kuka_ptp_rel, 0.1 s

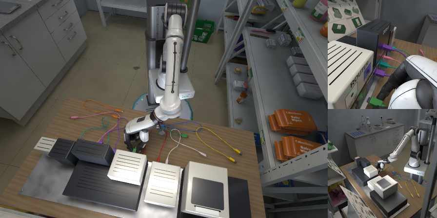R joints 15 8 115 -73 62 124, 567 -300 48, 40 -20 -89, -39 -92 3, 2, tips 23 49 176, 23 82 179, 9 64 89, -15 61 80, -31 59 72. Torso joints 343. Base. Camera 866 -269 810, -54 18 -82, 23 97 5

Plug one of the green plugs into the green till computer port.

PTP_REL {A1 0.03, A2 0.24, A3 -0.33, A4 0.04, A5 0.03, A6 -0.12}
GRIP(0.4)
